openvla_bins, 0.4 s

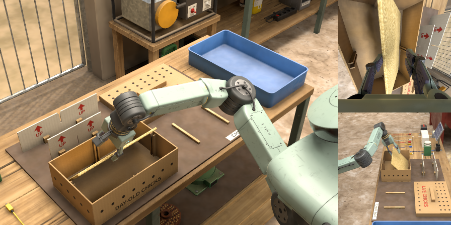R -182 108 1364, -32 48 81, -61 -76 21, 56. Base. Camera 1963, 1 -78 -63

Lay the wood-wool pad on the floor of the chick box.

130 143 138 116 135 119 222 128 128 128
